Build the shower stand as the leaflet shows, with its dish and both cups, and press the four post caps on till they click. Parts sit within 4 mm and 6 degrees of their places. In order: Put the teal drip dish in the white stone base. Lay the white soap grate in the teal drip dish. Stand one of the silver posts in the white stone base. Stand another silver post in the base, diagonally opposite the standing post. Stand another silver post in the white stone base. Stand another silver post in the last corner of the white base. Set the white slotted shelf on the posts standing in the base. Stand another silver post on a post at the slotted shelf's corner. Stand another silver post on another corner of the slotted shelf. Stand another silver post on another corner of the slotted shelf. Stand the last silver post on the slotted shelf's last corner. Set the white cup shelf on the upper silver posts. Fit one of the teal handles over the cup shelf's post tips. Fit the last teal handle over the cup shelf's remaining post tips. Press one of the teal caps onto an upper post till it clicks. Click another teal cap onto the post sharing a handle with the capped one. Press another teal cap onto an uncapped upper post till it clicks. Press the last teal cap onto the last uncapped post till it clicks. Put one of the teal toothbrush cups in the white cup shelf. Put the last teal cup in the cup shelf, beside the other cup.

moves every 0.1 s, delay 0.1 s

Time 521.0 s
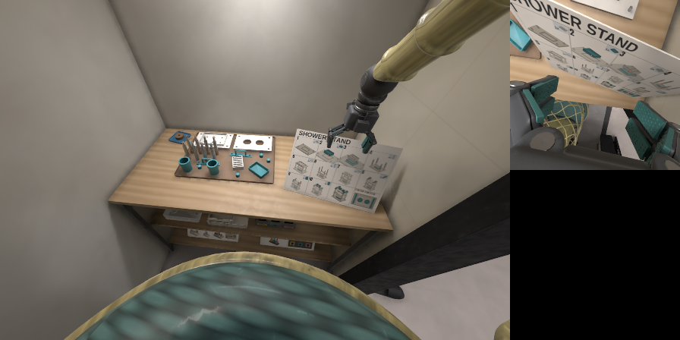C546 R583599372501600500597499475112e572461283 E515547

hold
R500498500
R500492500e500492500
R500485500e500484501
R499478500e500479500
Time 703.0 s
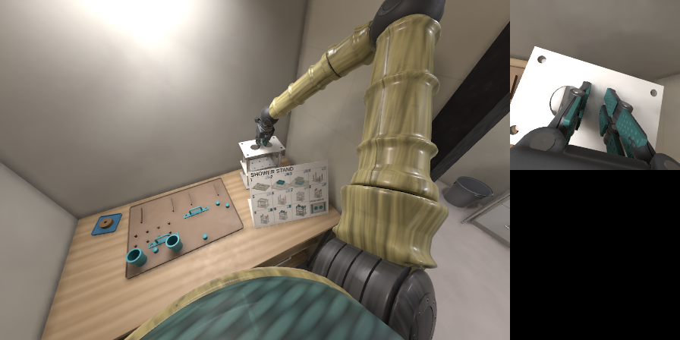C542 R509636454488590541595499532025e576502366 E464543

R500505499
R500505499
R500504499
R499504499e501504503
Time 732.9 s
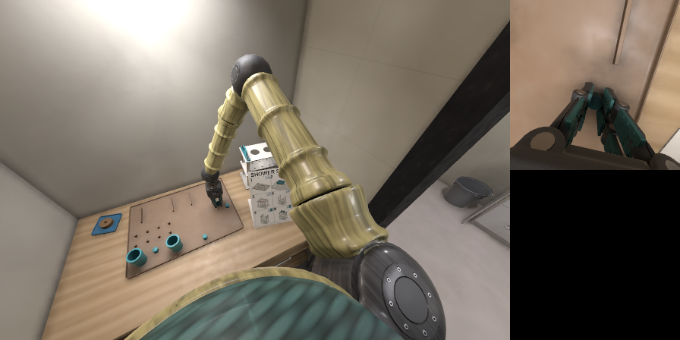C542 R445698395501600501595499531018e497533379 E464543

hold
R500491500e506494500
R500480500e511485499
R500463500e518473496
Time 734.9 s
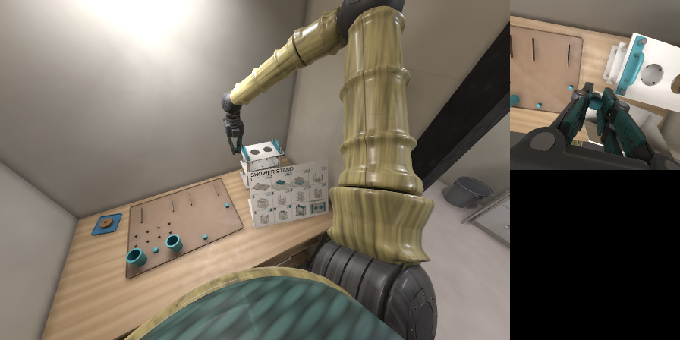C542 R480623429500600500595500530018e564501369 E464543

R548495546e528516504
R548495545e525516504
R548495546e522517504
R546495545e518518505
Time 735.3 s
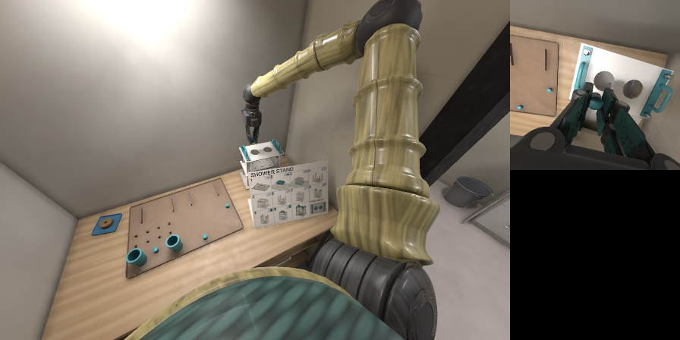C542 R501621448500600500595500530018e576509371 E464543

R544495543e514517505
R540496538e510516506
R534498532e506514506
R527504526e503514507
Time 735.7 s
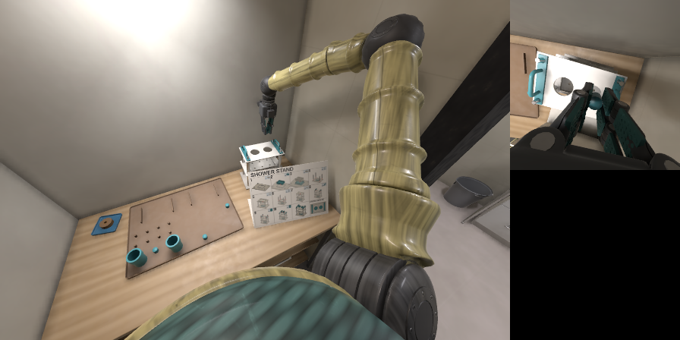C542 R520619466500600500595500530018e581516373 E464543

R520512519e501514507
R513521513e498515508
R508525508e498515508
R504524503e499512506
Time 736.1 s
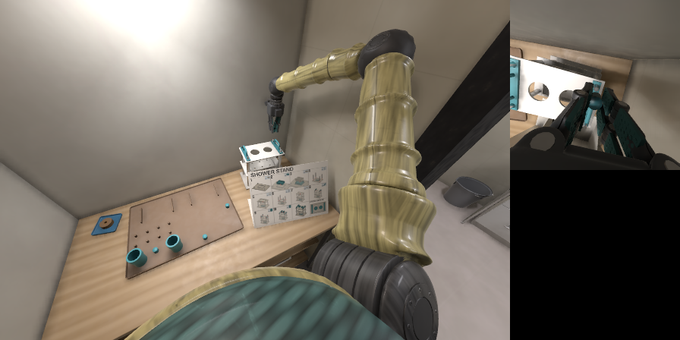C542 R528626474500600500595500530018e581523376 E464543

R501519500
R499510498
R499503498
hold
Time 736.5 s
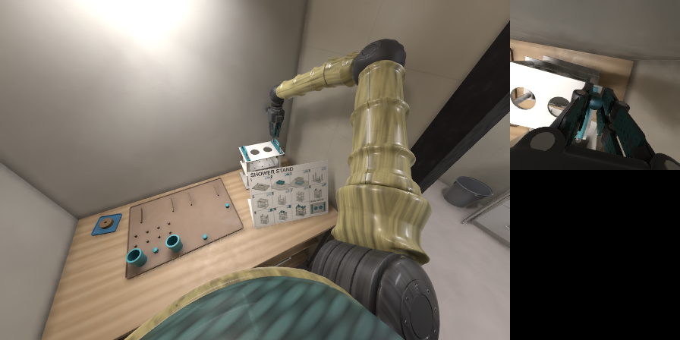C542 R528633474500600500595499530018e580525377 E464543

hold
R499500499
R499502497500499499500
R498503496
R498503496500499500500
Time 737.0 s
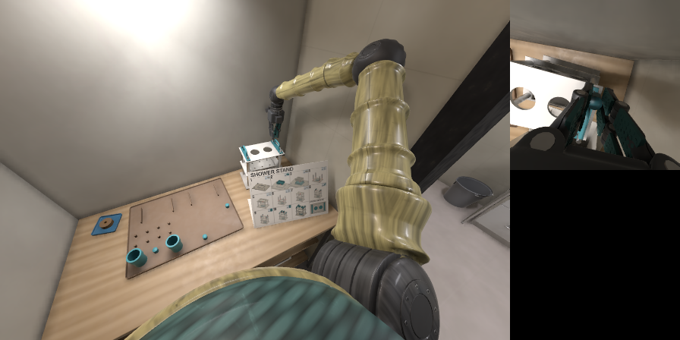C542 R528634474501600500595499531018e580525377 E464543

R498504496
R499505497500499500500
R499505498
R499504499
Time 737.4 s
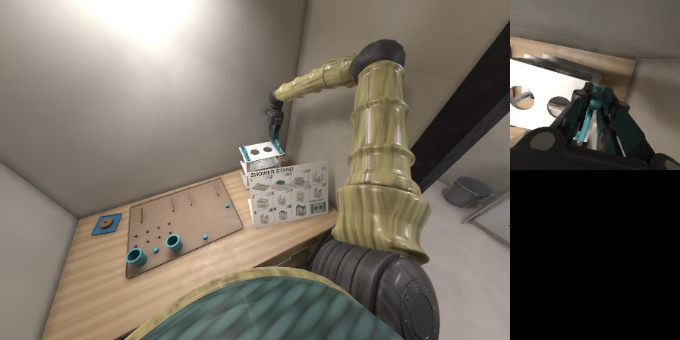C542 R528636473501600500595499533018e580525378 E464543

R499504499
R500505499
R500505499
R500505499
